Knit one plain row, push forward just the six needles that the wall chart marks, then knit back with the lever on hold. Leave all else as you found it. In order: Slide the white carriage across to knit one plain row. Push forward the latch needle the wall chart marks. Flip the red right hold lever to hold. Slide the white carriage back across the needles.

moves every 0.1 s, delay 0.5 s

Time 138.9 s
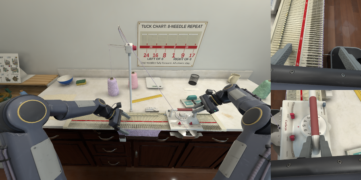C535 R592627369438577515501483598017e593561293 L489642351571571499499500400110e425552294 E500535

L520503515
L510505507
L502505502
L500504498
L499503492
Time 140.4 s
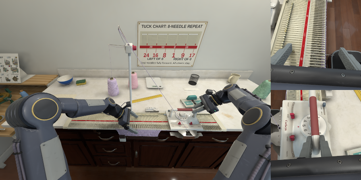C535 R592627369438577515501483598017e593561293 L503642352571570499498500400110e430553298 E500535

L527499523
L520499516
L509499507
L503499502
hold
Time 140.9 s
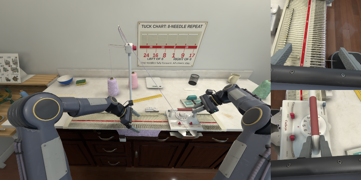C535 R592627369438577515501483598017e593561293 L507639355571571499498500400110e433553299 E500535

hold
hold
L499503499
L499506499
L499507498
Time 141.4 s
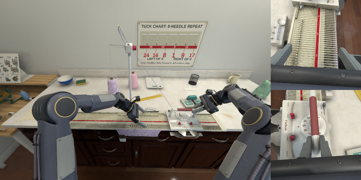C535 R592627368438577515502483598017e593561293 L516639362571571498498499400110e440557305 E500535

L500505497
L500502492
L499500486
L499499479
L499499476
L499499477
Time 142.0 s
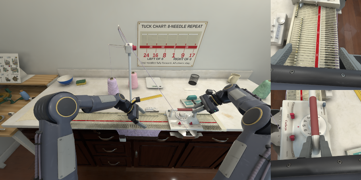C535 R592627368438577515501483598017e593561293 L516641362571571499498500400110e440558306 E500535

L499499481
L500496491
L502494500
L512492510
L521493520
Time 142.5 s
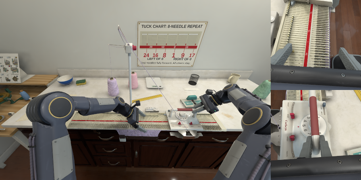C535 R592627368438577515501483598017e593561293 L516642354571570499499500400110e438555302 E500535

L528496524
L527499523
L519503516
L509505508
L503506501501500500500
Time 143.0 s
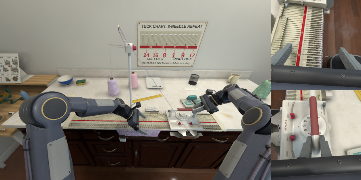C535 R592627369438577515501483598017e593561293 L517640352571570499498500400110e438553301 E500535

L500504498
L499503492
L499500486
L499499479
L499499475
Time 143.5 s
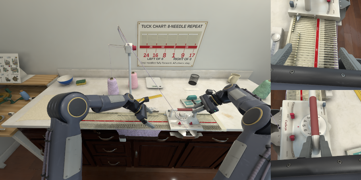C535 R592627368438577515502483598017e592561293 L528641362571571498498499400110e447559308 E500535

L499500476
L499499482
L500496491
L502493500
L511493511
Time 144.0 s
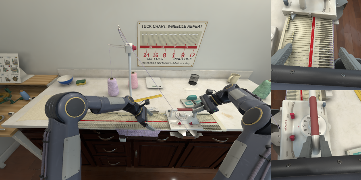C535 R592627368438577515501483598017e593561293 L529642357571571499498500400110e446557306 E500535

L521493520
L527496524
R500501499500500500540 L527499523
R500500499500500500540 L520503516
R500501499500500500540 L509505507
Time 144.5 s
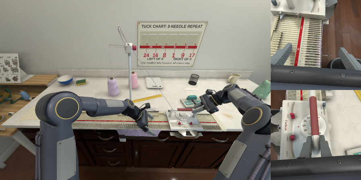C535 R592627369438577515501483598017e593561293 L529641350571571499498500400110e445554303 E500535

R499501499500500500540 L502505502
R499499500500500500540 L500505498
R498498500500500500540 L499503492
R498499499500500500540 L498500486
R498499499500500500540 L498499479
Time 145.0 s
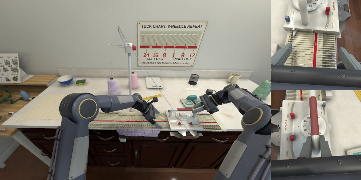C535 R592627368438577515502483598017e592561293 L541640361571571498498500400110e456560309 E500535

R499499499500500499529 L498499475
R499499499 L499499476
L499499482
L499497490
L499495497
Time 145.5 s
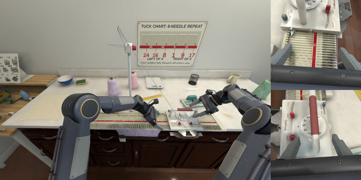C535 R592628368438577514502483599081e592561293 L542642359571571499498500400110e455560309 E500535

L499496499
hold
L499499499
hold
hold
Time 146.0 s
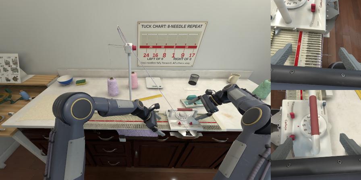C535 R592628368439578514502483599110e592561293 L541642350571571499498500400110e453556305 E500535

hold
R498499499
hold
R498498499
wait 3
R495499499500500498500 L498492499
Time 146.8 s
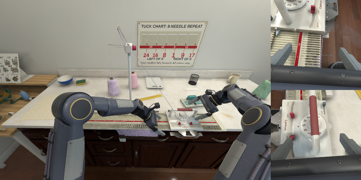C535 R592628369439578514502483599110e592561293 L541641350571571499498500400110e453556304 E500535

R490499498500501495500 L494483499e493495494
R484498497501501491500 L484470500500500499500
R480497497501502488500 L473463501500499498500
R478498497500502487500 L463461502
R479502497500502488500 L456465503500500498500
R483508498500502488500 L453469504
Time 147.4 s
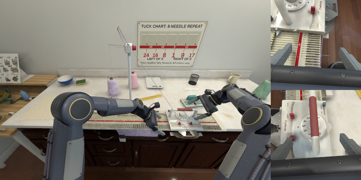C535 R591628368440579514501483599110e592560293 L541639349571571499498500400110e453555304 E500535

R488513498500502489500 L450472504500500498500
R498516498500501493500 L450474503500500498500
R507517499 L448475503500500498500
R516512499 L449476503500501498500
R520504499 L449478503500501498500
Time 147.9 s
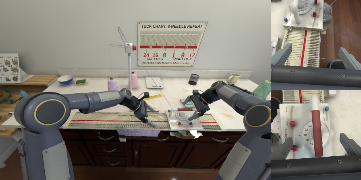C535 R581628368458589517501482598110e584552287 L524621351573569499499500400110e442549295 E500535

R523499498 L449480503500500498500
R523499498 L452482503
R523499499 L465487502499500499500
R521500499 L478491501
R518500499 L489496500
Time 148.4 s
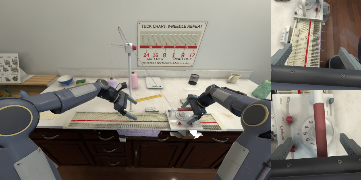C535 R584635367466592517501482598110e582551288 L498608353575566499499500400110e429545284 E500535

R511499499500500500493 L496498499
R501493500500500502500
R494487500500500504460
R484484501500498508460
R476485502500497512460
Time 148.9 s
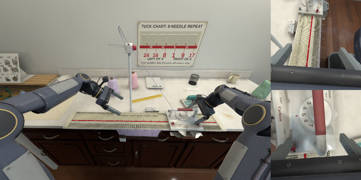C535 R596635367466592517501482598110e586554289 L480601354576565499499500400110e424545279 E500535

R472489502501497514460
R472492501501498514460
R476494501500498513460
R481496500500498510500
R489498500500499506500
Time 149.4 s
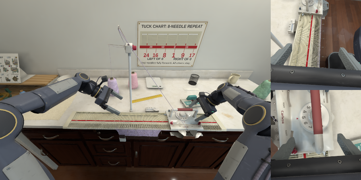C535 R593630368458589516501483598092e587555290 L479601354576565499499500400110e423545279 E500535

R495498499
hold
R500499499500500500469
hold
hold
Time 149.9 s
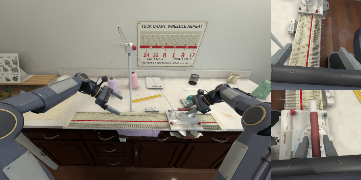C535 R581627369439578515501482598030e589557291 L479601354576565499499500400110e423545279 E500535

hold
hold
hold
R495500499 L493501497501500500500
R489500499 L483502495502500501500
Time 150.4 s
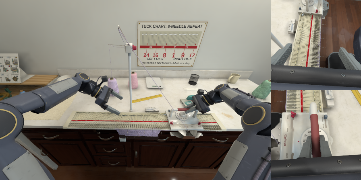C535 R581627369438577514501483599017e589557291 L479601354576565499499500400110e423545279 E500535

R478499500 L468503491503500503500
R469499500 L457503488504500504500
R464499500 L448504486504499505500
R463499500 L447505486504499505500
R464499500 L447506485504500506500
R465499500 L446506485504500506500
R468499500 L446506485504500506500
R471499500 L446505486505500505500
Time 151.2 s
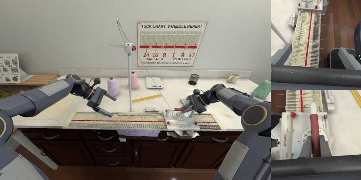C535 R573627369438577514502483599017e587555290 L467602351574567502499504400110e421544274 E500535

R474499499 L447505486505499505500
R475499499 L448505486504499506500
R476499499 L448505485504500506500
R476499499 L452505487504500505500
R477499499 L464504490503500504500
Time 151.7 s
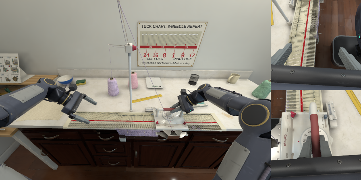C535 R556627369438577514502483599017e582552289 L440606344567574508499511401110e418543265 E500535

R476499499 L477502493
R476499499 L489501496
R476499499 L497500498500499501500
R476499499
R476499499
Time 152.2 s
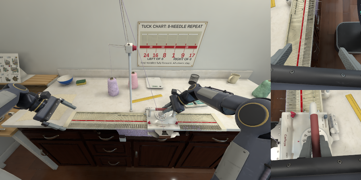C535 R544627369438577515502483598017e579550289 L413608337560579515499520402110e416543263 E500535

R476499499
R475499499
R473498499
R473498499
R473499499
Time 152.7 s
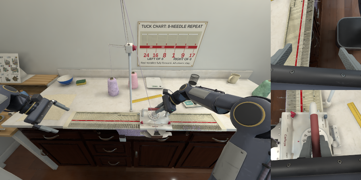C535 R532627370439578515502483598017e575549290 L407609335558580516499521402110e416543263 E500535

R474499499
R474499499
R474499499
R475499499
R474499499
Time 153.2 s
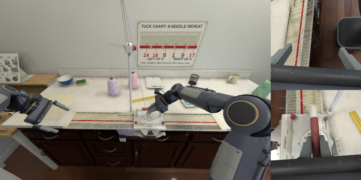C535 R520627370439577515502482598017e571549291 L407609335557580516499521402110e415543263 E500535

R474499499
R473499499
R474499499
R474499499e491503507
R475499499e491503507
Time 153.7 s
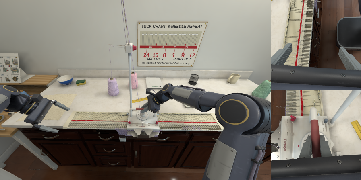C535 R509627370438577515502483598016e567549293 L407609335557580516499521402110e415543263 E500535

R475498499e489503507
R474499499e487502506
R474499499e487503506
R475499499e487503507
R474499499
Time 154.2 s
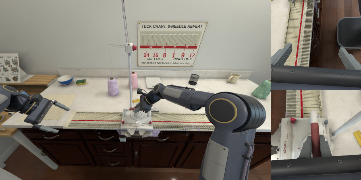C535 R497627370439578515502482598017e562550296 L407609335558580516499521402110e416543263 E500535

R474499499
R475498499
R474498499
R473499499
R474499499
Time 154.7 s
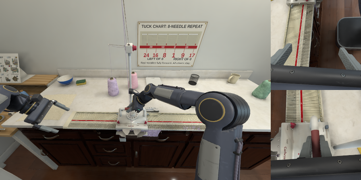C535 R485627370439578514502483599017e556551299 L407609335558580516499521402110e416543263 E500535

R474499499
R474499499
R474499499
R474499499 L500499499
R473499499
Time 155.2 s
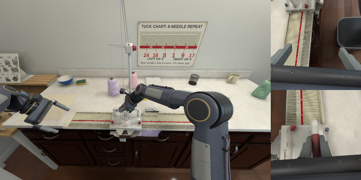C535 R473627370439578514502483599016e549552301 L407609335558580516499521402110e416543263 E500535

R471499499
R468499499
R465499499
R464498499
R463498499
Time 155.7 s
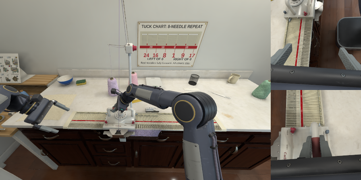C535 R461627370439577515502483598016e541554303 L407609335558580516499521402110e416543263 E500535

R464498499
R467498499
R469498499
R476498499
R485498499
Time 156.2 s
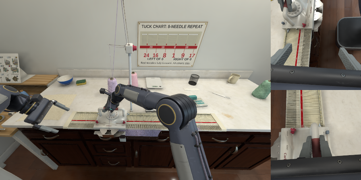C535 R445627371439578514502483599017e529559304 L407609335558580516499521402110e416543263 E500535

R493498498
hold
hold
hold
hold
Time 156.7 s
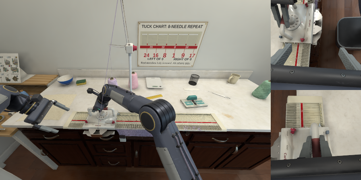C535 R429627371439578514502483599017e517566305 L407609335558580516499521402110e416543262 E500535

hold
L502499498
hold
hold
hold
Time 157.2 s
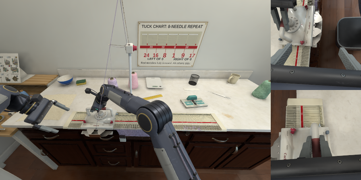C535 R427627371438577514502483599017e515567305 L407609335558580516499521402110e416543262 E500535

R497498498
R493498499
R488498499
R485498499
R484498499
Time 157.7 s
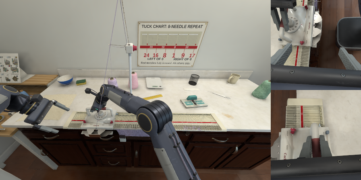C535 R427627371438577514502483599017e515567305 L407609335558580516499521402110e416543262 E500535

R484498499501500500500
R487498499
R490498498
hold
hold
